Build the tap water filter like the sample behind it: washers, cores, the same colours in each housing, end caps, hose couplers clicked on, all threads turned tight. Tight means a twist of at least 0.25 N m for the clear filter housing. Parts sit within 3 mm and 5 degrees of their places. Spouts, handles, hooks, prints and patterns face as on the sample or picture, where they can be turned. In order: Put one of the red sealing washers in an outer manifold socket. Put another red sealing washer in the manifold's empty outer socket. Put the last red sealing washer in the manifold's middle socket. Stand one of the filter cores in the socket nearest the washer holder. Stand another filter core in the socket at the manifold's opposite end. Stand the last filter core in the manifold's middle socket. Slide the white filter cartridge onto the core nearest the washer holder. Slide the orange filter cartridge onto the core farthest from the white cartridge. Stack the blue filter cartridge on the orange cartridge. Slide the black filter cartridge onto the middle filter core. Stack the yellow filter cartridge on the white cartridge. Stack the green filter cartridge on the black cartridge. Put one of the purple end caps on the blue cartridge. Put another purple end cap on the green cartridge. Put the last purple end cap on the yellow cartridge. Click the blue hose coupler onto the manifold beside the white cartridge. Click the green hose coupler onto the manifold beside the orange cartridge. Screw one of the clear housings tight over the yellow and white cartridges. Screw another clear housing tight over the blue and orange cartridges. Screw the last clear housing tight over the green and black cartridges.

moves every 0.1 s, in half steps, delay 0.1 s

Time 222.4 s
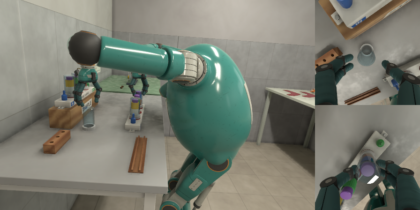C516 R476564539500600499582501557042t500470645i512529646m488529646e501504609 L427561471500600500557500582066t500542645i512459647m488459646e450503399

R497500502502608499500
R498500504501608502500
R498500504501608502500
R498500504500608500500e504488499
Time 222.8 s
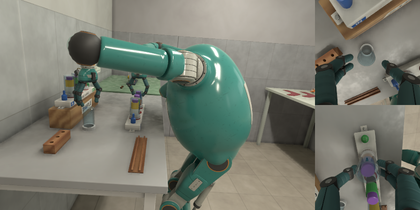C516 R476564539499600500598501480042t500470645i512529646m488530646e501502609 L427561471500600500557500582066t500542645i512459647m488459646e450504399

R498500504500608500500
R498500504500608500500
R501500504500608500500
R501500504502608499500e502486499
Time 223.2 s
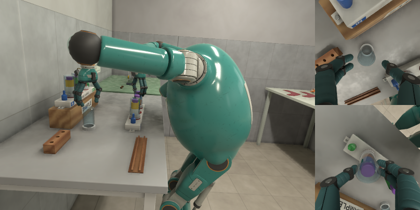C516 R476564539499600500555500416042t500470645i512529646m488530646e501501609 L427561470500600500557500582066t500542645i512459647m488459646e450503399

R499500503502600499500
R499500503500564500500
R499498503500524500500
hold
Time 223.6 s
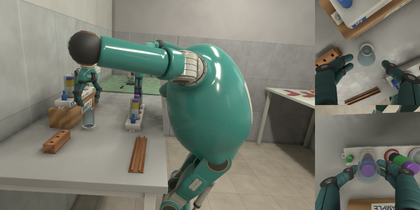C516 R476564540499600500501500400042t500470645i512530646m488530646e502499609 L427561470500600500557500582066t500542645i512459647m488459646e450503399

R499500503500500500500
hold
Rt500514496i500488497m500488497
R499500503500496500500t500505499i500496499m500496499
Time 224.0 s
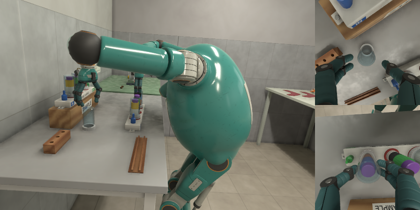C516 R476564540499600500499500400042t500470645i512530646m488530646e502499609 L427561470500600500557500582066t500542645i512459647m488459646e450503399

R499498503500490500500t500499500i500501500m500501500
R498498501500468500500t500498500i500502500m500502500
R498500501500442500500t500496500i500502500m500502500
R500500500500416500500t500496500i500502500m500503500
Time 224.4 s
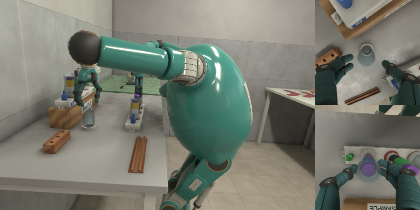C516 R475564540499600500515500401047t500469645i512533647m488533646e502499609 L426561471500600500557500582066t500542645i512459647m488459646e450503399

R500500500500398500500i500502500
R499500498501390502500m500501500e496504498
R499500498501390502500t500499500
R499500498500388500500t500499500
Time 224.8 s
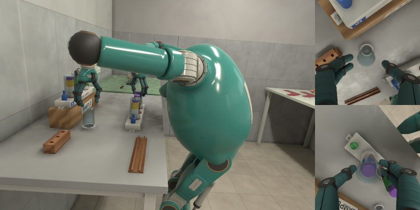C516 R475564540499600500578501438052t500465645i512535647m488535646e501501609 L427561471500600500557500582066t500542645i512459647m488459646e450503399

R500500500500388500500t500499500
R500500500500388500500e499502498
R501500497500388500500
R501500497500388500500
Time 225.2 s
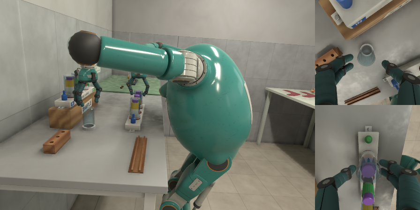C516 R475564539499600500599501515053t500465645i512535647m488535646e501503609 L426561471500600500557500582066t500542645i512459647m488459646e450503399

R502502499500388500500
R500500500500388500500
R502500499500390500500e498502497
R502500499500390500500
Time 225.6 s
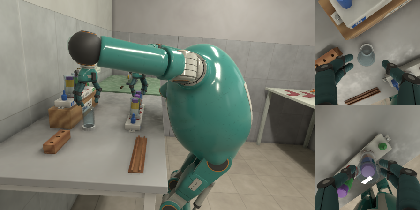C516 R475564539500600500555500583053t500464645i512535647m488535646e500505609 L426561471500600500557500582066t500542645i512459647m488459646e450503399

R502500499500388500500
R502502499500388500500
R500500500498388501500
R501500502498388501500e503502501
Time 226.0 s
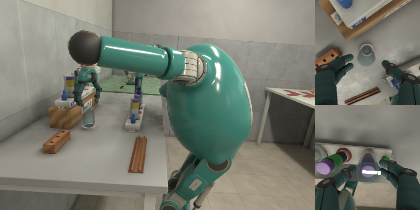C516 R476564539499600500477500597053t500464645i512535647m488535646e500506609 L426561471500600500557500582066t500542645i512459647m488459646e450503399

R501500502500388500500
R501498502500390500500
R501500502500390500500
R501500502500388500500
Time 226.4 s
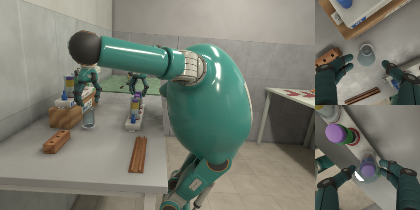C516 R476564539500600500418500557053t500464645i512535647m488535646e500507610 L427561471500600500557500582066t500542645i512459647m488459646e450503399

R500500500500388500500e499504503
R498500501500388500500
R498500501500396500500
R500500500500434500500
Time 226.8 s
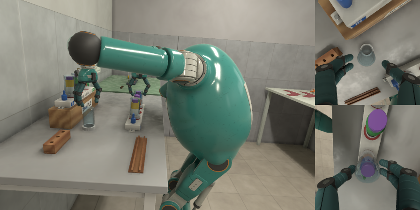C516 R476564540500600500405500469053t500464645i512535647m488535646e500509610 L427561471500600500557500582066t500542645i512459647m488459646e450504399

R501500502500476500500
hold
R500500500
Rt500504500i500496500m500496500
R500500500500502500500t500505500i500495500m500495500
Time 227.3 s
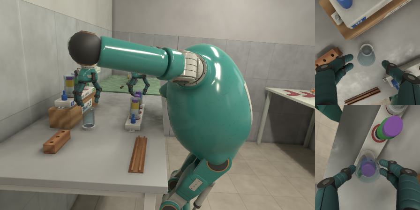C516 R476564540500600500413500451053t500464645i512535647m488535646e500510610 L426561471500600500557500582066t500542645i512459647m488459646e450503399

R500500500500506500500t500505500i500495500m500495500
R500500500500508500500t500505500i500495500m500495500
R500500500500514500500t500499500i500499500m500499500
R500500500500548500500t500506499i500495499m500495499
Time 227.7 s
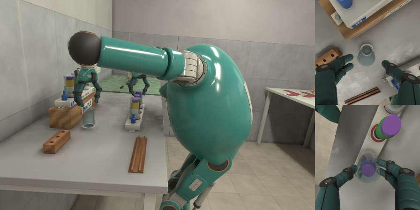C516 R476564540500600500411500455045t500469646i512531647m488530647e500510610 L426561471500600500557500582066t500542645i512459647m488459646e450503399

R501500497500586500500t500514497i500490498m500490498e501488502
R501500497500604500500t500520494i500486496m500486496
R499500498500608500500m500487497
R499500498500608500500t500520494i500485496m500486496
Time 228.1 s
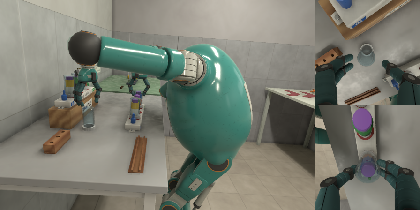C516 R476564539500600500401500516042t500470645i512529646m488529646e500508610 L427561471500600500557500582066t500542645i512459647m488459646e450503399

R499500498500606500500m500486497e499490496
R497500499500608500500
R497500499500610500500
R497500499500608500500
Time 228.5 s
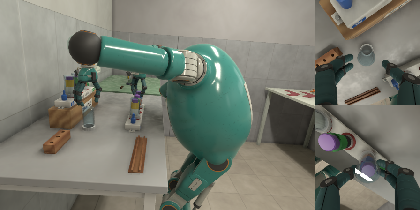C516 R476564539500600500434500575042t500470645i512529646m488529646e501507610 L426561471500600500557500582066t500542645i512459647m488459646e450503399

R496500498500606500500e499490498
R496500501500608500500
R496500501500610500500
R496500501500610500500
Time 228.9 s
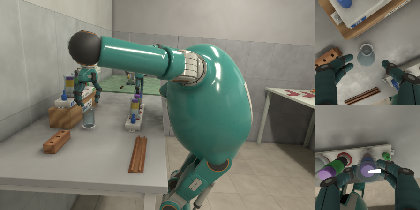C516 R476564539500600500518500598042t500470645i512529646m488529646e501506609 L427561471500600500557500582066t500542645i512459647m488459646e450503399

R496500501500608500500e501488497
R495500503502608499500
R495500503502608499500
R495500503501608502500
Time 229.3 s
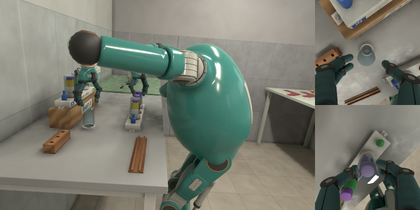C516 R476564539500600500583500556042t500470645i512529646m488529646e501504609 L427561470500600500557500582066t500542645i512459647m488459646e450503399

R496500505501604502500
R498500504500578500500e503490501
R498500504500548500500
R498500504500534500500
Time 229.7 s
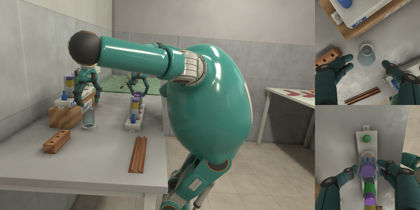C516 R475564539499600500600501495041t500471645i512530646m488529647e501503609 L427561470500600500557500582066t500542645i512459647m488459646e450503399

R498500504500530500500
R498500504502530499500
R498500504502530499500
R498500504500532500500
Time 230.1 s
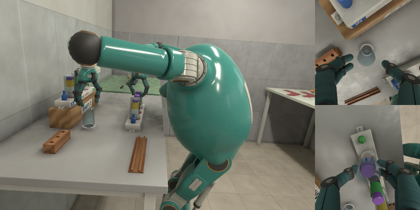C516 R475564539500600500597500475041t500471645i512530646m488529647e501502609 L427561470500600500557500582066t500542645i512459647m488459646e450503399

R498500504500532500500
R498500504500532500500
R499500503500530500500m500484496
R500500500500490500500
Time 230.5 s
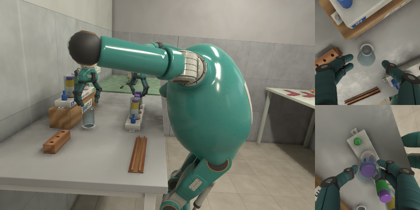C516 R475564539500600499588500453041t500471645i512530646m488530647e501502609 L427561471500600500557500582066t500542645i512459647m488459646e450503399

hold
hold
hold
hold
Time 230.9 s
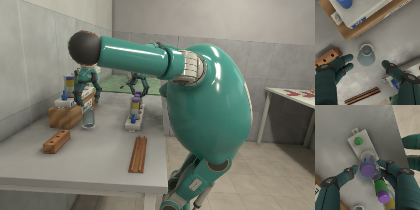C516 R475564539500600500591500459041t500471645i512530646m488529647e501503609 L426561471500600500557500582066t500542645i512459647m488459646e450503399

Rt500510497i500491498m500491498 L499516498t500495500i500505499m500505500
R500498500t500501500i500499500m500499500 L499534498500502500500
R500496500t500499500i500501500m500501500 L502546499t500495500i500505500m500505500
R498492501t500498500i500503500m500503500 L500546500t500495500i500505500m500505500
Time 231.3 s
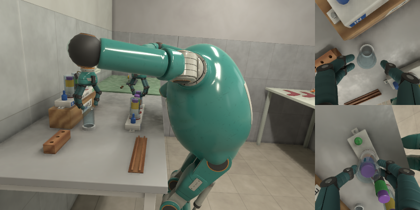C516 R476564539500600500591500459044t500470645i512531647m488530647e501503609 L426566470500600500557500582059t500539645i512463646m488463647e450505399

R498482501t500497500i500503500m500504500 L500532500t500495500i500505500m500505500
R500470500t500493500i500507500m500507500 L500518500t500495500i500505500m500505500
R501456504t500493500m500506500 L500508500t500495500i500505500m500505500
R502446513i500503500m500504500 Lt500495500i500505500m500505500
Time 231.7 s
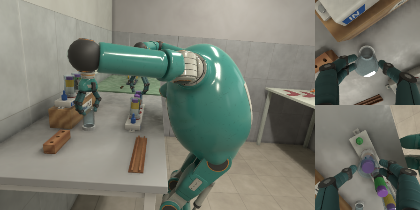C516 R476560539500600500591500459054t500465646i512536647m488536647e501501609 L426572470500600500557500582048t500533645i512468646m488468647e449508399

R506450534i500501500 Lt500495500i500505500m500505500
R512462557 L500498500t500496499i500502499m500503499
R519482579 L501486502500498500500t500489497i500507498m500507498
R523498591e592494547 L502468503500490500500t500482495i500512497m500513497
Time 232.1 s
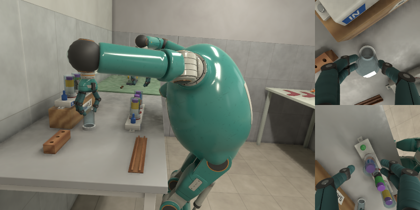C516 R477550549499600499591500459059t500461645i512538647m488538647e509496614 L426572470500600500557500582044t500531646i512470646m488470647e449508399

R522512594e598492542 L511444509500466500500t500481495i500514497m500514497
R521518592 L521424520500442500500t500481495i500515497m500515497
R518520584 L536412536500424500500
R516524571 L551418547500414500500e493452536
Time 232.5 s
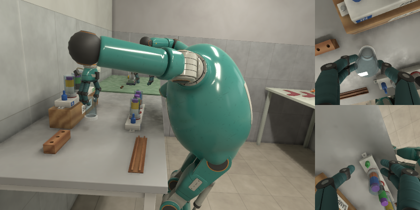C516 R482552568500600499591500459059t500461645i512538647m488538647e530495623 L429559473500600500530500596042t500529645i512471646m488470646e449503400

R510518551503500501500 L560422556500410500500e492448546
R507510532 L565430560500410500500e492452556
R503504515 L570440564500412500500e492456560
L572448567502410499500e496454565
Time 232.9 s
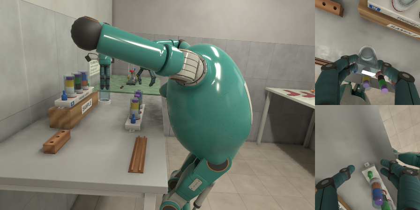C516 R484556578499600500591501459059t500461645i512538647m488538647e541495626 L443543486499600500466500594042t500529645i512471646m488470647e448493409

L574454571501410497500e500450572
L577458571502410499500e507446575
L580468572500410500500e510448580
L581478573502410499500e518454584
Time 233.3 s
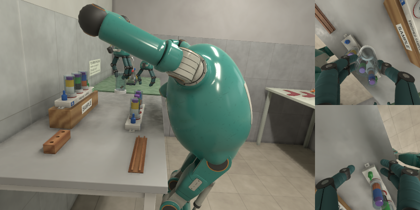C516 R484556578499600501591501459059t500461645i512538647m488538647e541495626 L459533501499600500415499553042t500529645i512471646m488470647e448482425

L574494571502410499500e519460579
L567510564502412499500e523464574
L546528539499428498500
L523528520500448500500
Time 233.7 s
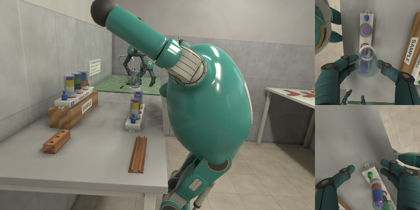C516 R484556578500600501591501459059t500461645i512538647m488538647e541495626 L475533515499600499400499492042t500529645i512471646m488470647e452473442

L507520507502472499500
L501506502
hold
hold
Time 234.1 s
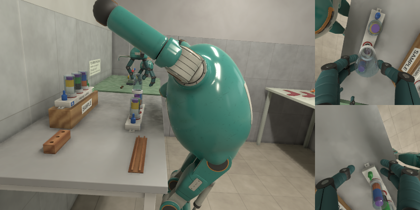C516 R484556578499600501591501459059t500461645i512538647m488538647e541495626 L476537516500600500403500474042t500529645i512471646m488470647e453472446

L500510500
L500518500
L502522499
L502522499
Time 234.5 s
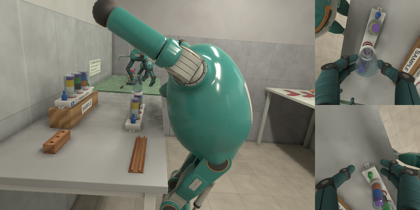C516 R484556578499600501591501459059t500461645i512538647m488538647e541495626 L476539516500600500403500474042t500529645i512471646m488470647e452473446

L500528500
L498536501
L500548500
L500554500
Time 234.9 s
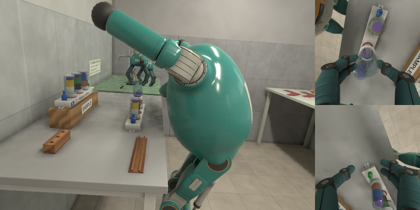C516 R484556578499600501591501459059t500461645i512538647m488538647e541495626 L476545517500600500403500474042t500529645i512471646m488470647e451476447

L500554500
L500550500
L502538499
L500526500
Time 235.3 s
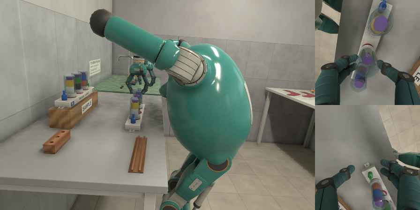C516 R484556578499600501591501459059t500461645i512538647m488538647e541495626 L476558517500600500403500474042t500529645i512471646m488470647e449482449

L500518500
L500514500
L500510500
L500506500
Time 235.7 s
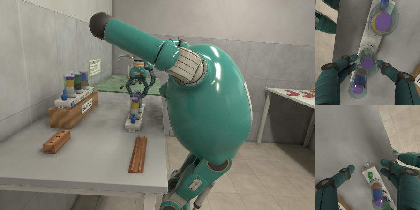C516 R484556578499600501591501459059t500461645i512538647m488538647e541495626 L476561516500600500403500474042t500529645i512471646m488470647e448484450

hold
hold
L501504502500542500500
L501504502500586500500e496512501
L501504502500604500500
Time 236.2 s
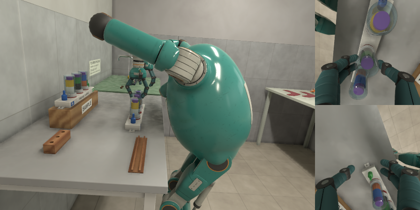C516 R484556578499600501591501459059t500461645i512538647m488538647e541495626 L476562516500600500403500477042t500530645i512471646m488471647e447485450

L501504502500606500500
L501504502500608500500
L504504502501608502500
L504504502501608502500
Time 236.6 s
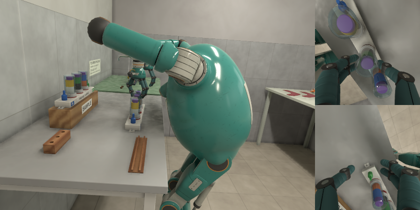C516 R484556578499600501591501459059t500461645i512538647m488538647e541495626 L476562517500600500419500558042t500530645i512471646m488471647e446489449

L504504502500606500500
L504504502500606500500e498514504
L504504502500608500500
L504504502500608500500
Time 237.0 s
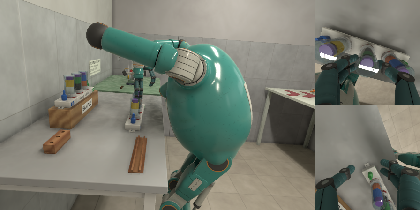C516 R484556578499600501591501459059t500461645i512538647m488538647e541495626 L476562517500600500473500596042t500530645i512471646m488471647e445493450

L503504501500606500500
L504504499500608500500
L504504499500608500500
L504504499500608500500e496512498
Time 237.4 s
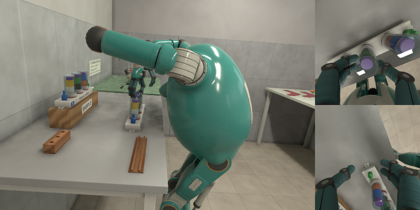C516 R484556578499600501591501459059t500461645i512538647m488538647e541495626 L476562517499600500558501582042t500530645i512471646m488471647e444496450

L504504499500608500500
L504504499500608500500
L503504498499606498500
L502504499499606498500
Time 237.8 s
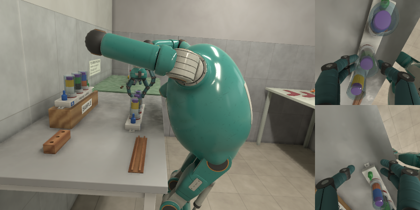C516 R484556578499600501591501459059t500461645i512538647m488538647e541495626 L477562517499600500599501517042t500529645i512471646m488470647e444499450

L502504499500608500500
L502504499500608500500e498512501
L502504499500606500500
L502504499499608498500
